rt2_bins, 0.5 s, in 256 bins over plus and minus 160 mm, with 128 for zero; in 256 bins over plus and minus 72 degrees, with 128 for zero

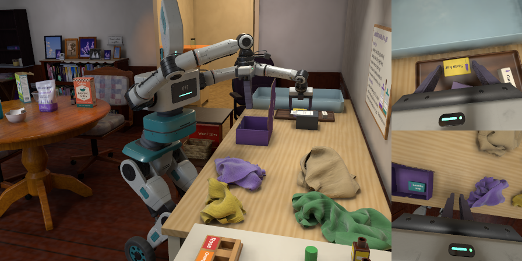R 557 -98 232, 8 3 -100, 33 -94 0, 16. L 495 664 25, -17 47 -86, 94 34 0, 96. Base. Camera 1245 -1409 609, -56 76 -31, 81 59 -3

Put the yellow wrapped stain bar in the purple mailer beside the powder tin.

0 128 128 128 128 128 128 224 128 128 128 128 128 128 76 128 128 128
